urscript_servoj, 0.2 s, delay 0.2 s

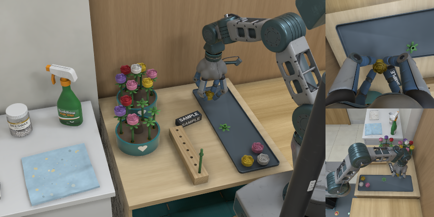R joints 26 -47 35 86 0 58 -106, 625 83 79, 0 0 -100, -59 80 0, 35, tips 0 -27 157, 26 0 157, 0 27 157, -27 0 157. Torso joints 534. Base. Camera -561 643 1059, 74 -24 -63, -29 -96 2
servoj([0.4596, -0.8225, 0.6124, 1.5090, 0.0053, 1.0159, -1.8494])
rq_move(200)
set_thumb([0.000, -0.027, 0.157])
set_index([0.026, 0.000, 0.157])
set_middle([0.000, 0.027, 0.157])
set_ring([-0.027, 0.000, 0.157])
set_torso([0.534])
set_base([0.000, 0.000, 0.0000])

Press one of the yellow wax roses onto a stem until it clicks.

servoj([0.4013, -0.9471, 0.5073, 1.5127, 0.0113, 1.1203, -1.6301])
rq_move(223)
set_thumb([0.000, -0.019, 0.154])
set_index([0.014, 0.000, 0.152])
set_middle([0.000, 0.013, 0.151])
set_ring([-0.014, 0.000, 0.151])
